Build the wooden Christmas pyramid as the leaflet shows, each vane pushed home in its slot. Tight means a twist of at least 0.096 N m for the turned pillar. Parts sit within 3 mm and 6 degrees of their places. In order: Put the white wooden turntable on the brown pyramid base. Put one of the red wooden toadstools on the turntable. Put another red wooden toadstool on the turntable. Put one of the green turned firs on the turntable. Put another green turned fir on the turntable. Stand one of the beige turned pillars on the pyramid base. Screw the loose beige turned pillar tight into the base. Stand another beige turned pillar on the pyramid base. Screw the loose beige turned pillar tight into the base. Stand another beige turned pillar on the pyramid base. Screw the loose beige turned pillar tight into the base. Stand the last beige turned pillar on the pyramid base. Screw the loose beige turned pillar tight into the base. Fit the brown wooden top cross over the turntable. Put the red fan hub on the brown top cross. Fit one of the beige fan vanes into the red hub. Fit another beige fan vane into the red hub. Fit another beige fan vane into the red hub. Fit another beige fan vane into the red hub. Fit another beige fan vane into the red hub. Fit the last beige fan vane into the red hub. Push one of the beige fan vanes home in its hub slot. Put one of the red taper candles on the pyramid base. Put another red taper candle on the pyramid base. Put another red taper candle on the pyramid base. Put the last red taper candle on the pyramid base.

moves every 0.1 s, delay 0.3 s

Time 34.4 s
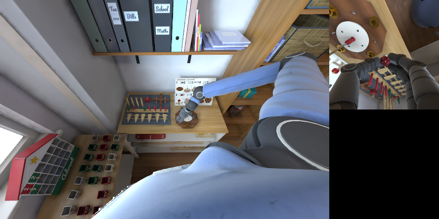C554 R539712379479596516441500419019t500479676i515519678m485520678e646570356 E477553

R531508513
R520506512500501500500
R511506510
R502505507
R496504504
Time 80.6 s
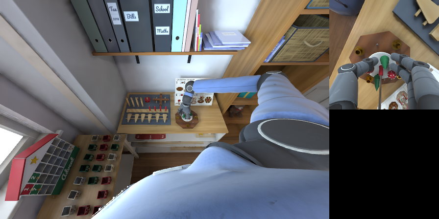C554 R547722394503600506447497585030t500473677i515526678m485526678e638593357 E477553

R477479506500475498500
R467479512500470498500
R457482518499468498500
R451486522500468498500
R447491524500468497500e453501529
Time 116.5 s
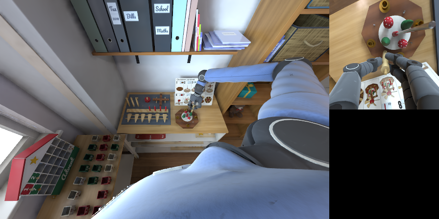C554 R572715412500600499413501550002t500485675i515511677m485508676e645575355 E477553

R498498497500549500500
R497498498500549500500e499504500
R497498498500550500500
R497498498500539500500t500509496i500491497m500494498
R498498498500520500500t500499500i500499500m500499500
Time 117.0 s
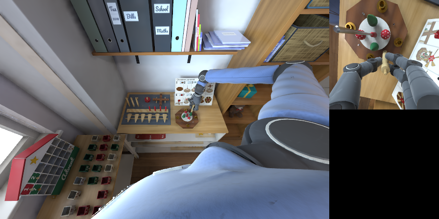C554 R572715412499600500486500599002t500485675i515511677m485508676e647578353 E477553

Rt500498500i500501500m500501500
Rt500497500i500503500m500503500
Rm500503500
Rt500498500i500502500
Rt500501500m500502500
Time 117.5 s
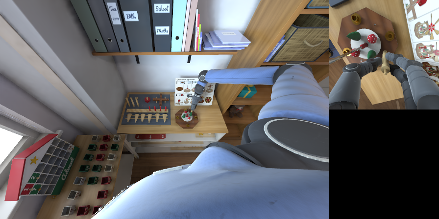C554 R571715412499600500539500592005t500484676i515513678m485509677e647579352 E477553

Ri500501499m500502500
R499498499500489500500t500498500i500505499m500509500
R499498499500470500500t500497501i500506500m500511501
R500498499500455500500t500496501m500512501e497496504
R501499499500451500500i500502501m500506501
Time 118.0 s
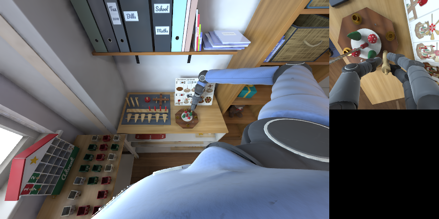C554 R571715411499600500537501593009t500483675i515516678m485512677e647579353 E477553

R501498500500450500500m500500501
R501498499500450500500i500499500
R501498500500450500500t500499500m500497500e497495504
R501498500500451500500
R500498500500451500500
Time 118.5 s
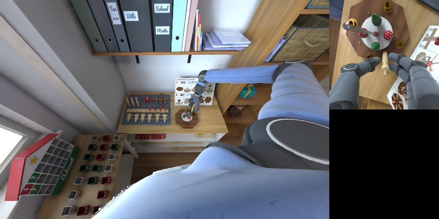C554 R571715412499600499458501591021t500479676i515521678m485523678e646577354 E477553

R500498499500450500500
R500498500500450500500e496494505
R500498500500451500500
R499498501500451500500
R499499499500450500500
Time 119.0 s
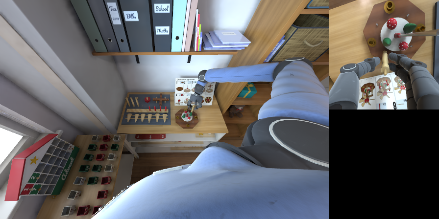C554 R572715412500600499403500523020t500478676i515521678m485521678e646575355 E477553

R499498500500450500500e497494504
R499498500500450500500
R498498500500451500500
R499498499500451500500
R499498499500450500500e496496504
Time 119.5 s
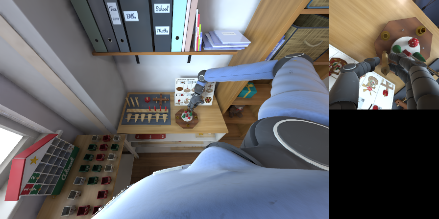C554 R572715413500600500422500437020t500478676i515521678m485521678e644572357 E477553

R498498499500450500500
R498498499500450500500
R498498498500451500500e496496504
R498498498500451500500
R498498498500450500500
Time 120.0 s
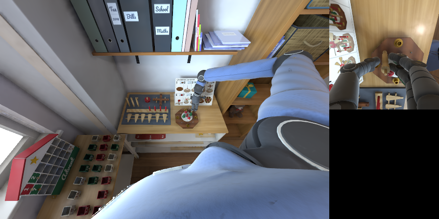C554 R571715413501600500502500400020t500478676i515521678m485521678e643569359 E477553

R499499498500450500500e498493503
R499498498500450501500
R499498498500451500500t500505500i500495500m500495500
R499498498500451500500
R499498498500451500500i500495500m500495500e496494504
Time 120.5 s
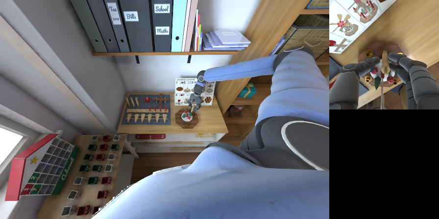C554 R571715413500600501580500440020t500478676i515521678m485521678e642566360 E477553

R500498498500465500500t500505500i500495500m500495500
R500498498500484500500t500505500i500495500m500495500
Rt500499500i500495500m500498500
Rt500502499i500499499m500498499
Rt500510496i500494497m500492497
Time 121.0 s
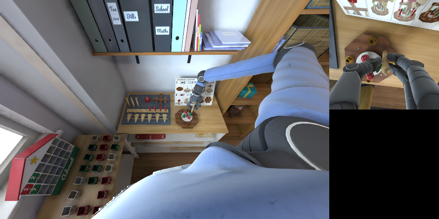C554 R570715412499600501599500512009t500484677i515514678m485515678e641563361 E477553

Rt500517493i500490495m500488495
hold
hold
R500498499500520500500
R500498500500541500500
R500498500500550500500t500515493i500490496m500488495
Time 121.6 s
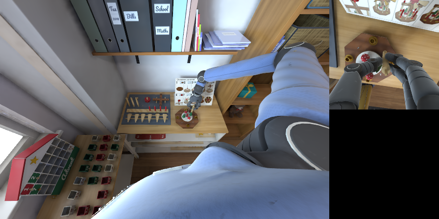C554 R570715412499600501599501513004t500486676i515511677m485513678e641563361 E477553

R500498500500550500500t500517492i500488495m500487494e499506500
R500498499501550499500t500520490i500486494m500485493
R500498499501550499500
R500498499500550500500
R500498499500550500500e500507499
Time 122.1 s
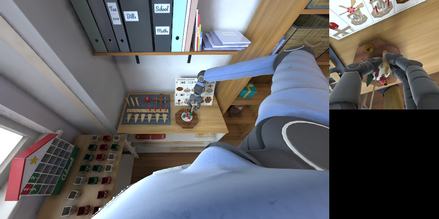C554 R570715413499600500587501450003t500486676i515511677m485512677e642565360 E477553

R500498499500550500500
R500498499501550500500
R500498498501550500500e501506498
R500498498500549500500
R499498498500549500500
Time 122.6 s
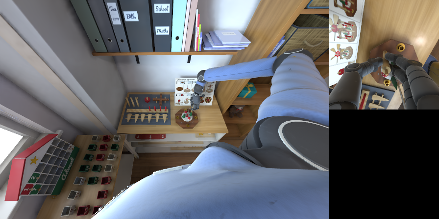C554 R571715413500600500513500401002t500486676i515511677m485512677e642569359 E477553

R500498498500550500500
R500498498500550499500e500506499
R500498497500550499500
R499498497501550500500
R499498497501550500500e502505497
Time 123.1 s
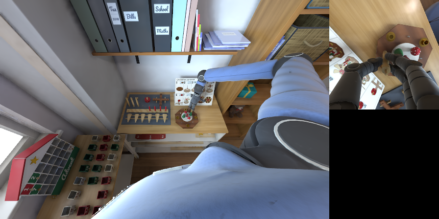C554 R572715413500600500430500429002t500486676i515510677m485512677e644572357 E477553

R500498497500549500500
R499498498500540500500
R500498498500529500500
R500498498500522500500
R499498498500520500500t500518492i500487495m500486495
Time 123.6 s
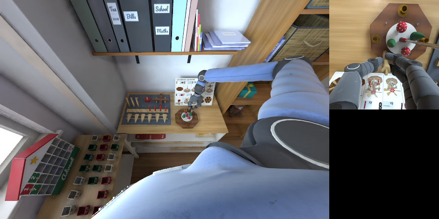C554 R572715412500600499401500511002t500486676i515510677m485512677e645574356 E477553

R499498498500519499500t500513494i500491496m500490496
R499498498500519499500i500491497e499500501
R499498499500519500500
R500498499500520500500
R500498498500520500500t500515493i500491496m500488495
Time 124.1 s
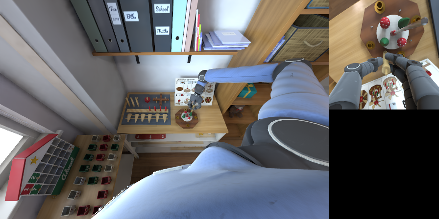C554 R572715412500600499415501553003t500486676i515510677m485512677e646576355 E477553

R500498498500519500500t500517492i500490495m500487494
R500498499500515500500t500519491i500488495m500485494
R500498499500510499500i500487494
R500498499501508499500
R500498499501507500500t500519491
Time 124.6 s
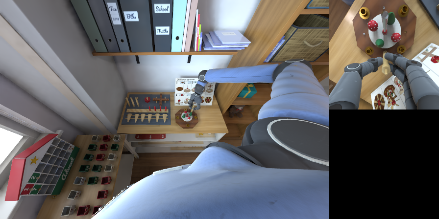C554 R572715412499600499439501579002t500487676i515510677m485513677e646577354 E477553

R500498499500497500500
hold
hold
hold
hold
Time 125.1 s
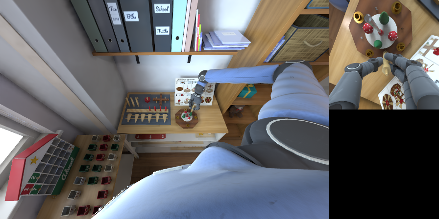C554 R572715412500600499447500585001t500487676i515509677m485513678e646577354 E477553

Rt500516492i500490495m500487494
Rt500505496i500499498m500496497
Rt500492500i500510501m500507500
Rt500488501i500514502m500511501
Rt500487502i500515502m500512501
Rt500493501i500510501
Ri500503500m500502500
hold
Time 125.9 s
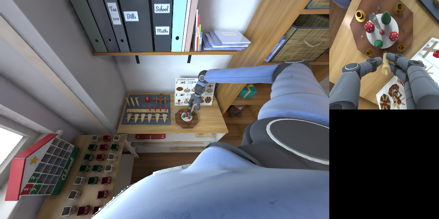C554 R572715412500600499445501584013t500481675i515516677m485518677e646577354 E477553

R499494498t500499500i500501500m500501500
R499486499i500501500
R498476499
R496468500501499500500t500499500
R489462502503495500500
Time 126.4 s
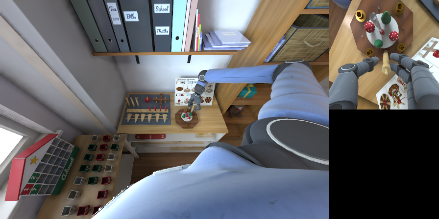C554 R572715412500600499445501584028t500474676i515525678m485524678e646577354 E477553

R478457506505489499500
R464460510506482498500e486490515
R451468513507475497500
R443479515507471496500
R441489513506469495500
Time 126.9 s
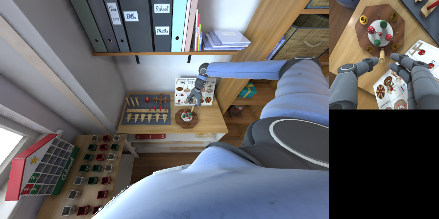C554 R567698413500600504439497579030t500473677i515526678m485526678e648572353 E477553

R441496511505469494500e458505531
R441501507503469494500e453506531
R440504505502469494500e449507530
R440508504500469494500e447508528
R439512504499469495500e446510525
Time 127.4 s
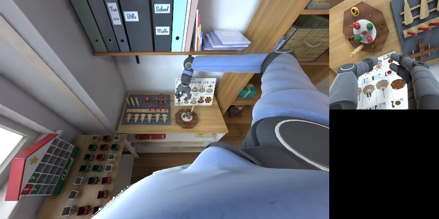C554 R539689421502599515408496538031t500473677i515526678m485526678e631572367 E477553

R439514504499469496500e445510522
R439516504498469496500
R439516506498469497500
R438517508497469498500
R439517509498469498500
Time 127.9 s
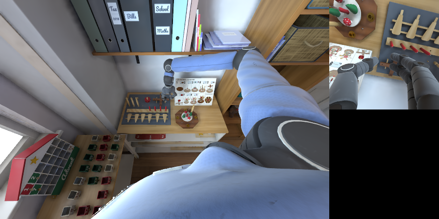C554 R508695424503599516402506481031t500473677i515526678m485526678e603575382 E477553

R440516510498469498500e439505510
R440516512499468498500e435503508
R441515513500469498500
R443516512500469497500
R448515512500471497500
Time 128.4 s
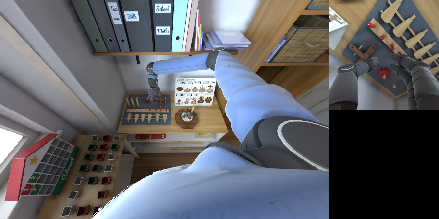C554 R476705429500599511428508431031t500473677i515526678m485526678e571580389 E477553

R453513511500475497500
R462511509501479498500
R469508507501482498500
R477505506501487499500
R483503503501491499500
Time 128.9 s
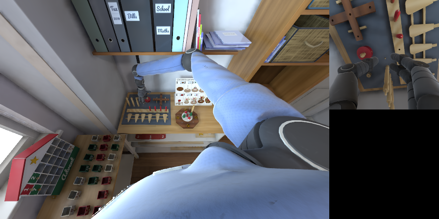C554 R448713436500600509474509404031t500473677i515526678m485526678e538581389 E477553

R491502502501494499500
R494501500
R497499499500499500500
R499499498500499500500
hold
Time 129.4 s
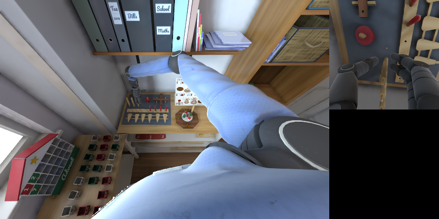C554 R436717439501600510497510401031t500473677i515526678m485526678e522583386 E477553

hold
R499498499
hold
hold
hold
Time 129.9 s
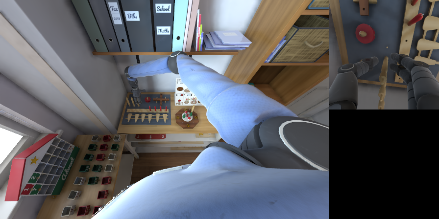C554 R436717440501600510499510400031t500473677i515526678m485526678e521583386 E477553

hold
R501499498
hold
R501498498
hold
R500498499
R498499499
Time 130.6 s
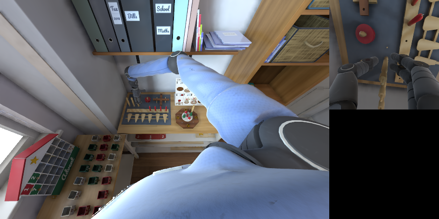C554 R436717440501600510498510400031t500473677i515526678m485526678e521583386 E477553

R491500499
R485500499
R483500498
R488499498
R493499498
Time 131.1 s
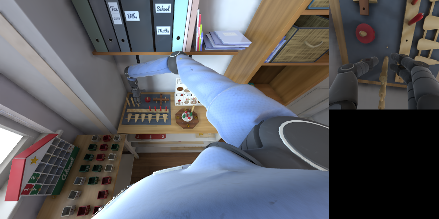C554 R434718440500600510498510400031t500473677i515526678m485526678e520583385 E477553

R498499499t500504500i500496500m500496500
Rt500505500i500495500m500495500
Rt500505500i500495500
Rt500505500i500495500m500495500
R499498498t500505500i500495500m500495500
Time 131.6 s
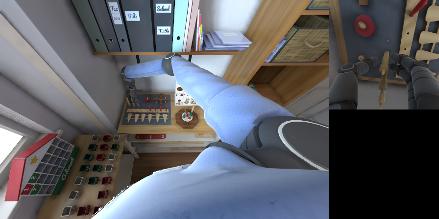C554 R429718440501600510498510400029t500474677i515525678m485525678e514584384 E477553

Rt500505500i500495500m500495500
Rt500505500i500495500m500495500
Rt500505500i500495500m500495500
Rt500505500i500495500m500495500
Rt500499500i500495500m500500499
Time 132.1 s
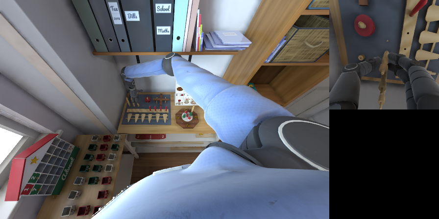C554 R429718440501600510498510400014t500482676i515518678m485518678e514584384 E477553

Rt500503499i500498499m500497499
Rt500507497i500496498m500495498
Rt500509497
Rt500507497m500495498
R500498499t500507497i500496498m500494498
